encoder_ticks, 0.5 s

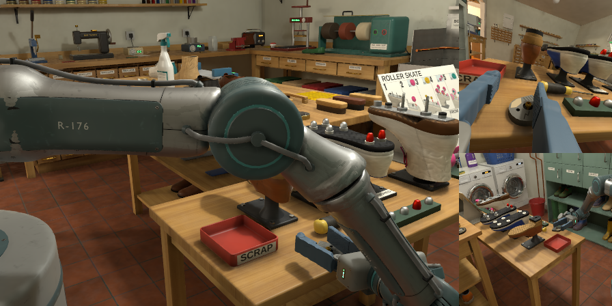R joints 54 87 57 74 99 38, 565 -336 37, 58 81 -4, 81 -59 -7, 62. Torso joints 176. Camera -144 -575 447, 79 53 -31, 55 -84 -3
2663,3033,2697,2889,3174,2486,62,176

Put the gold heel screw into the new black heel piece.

2665,3034,2702,2895,3170,2505,62,176
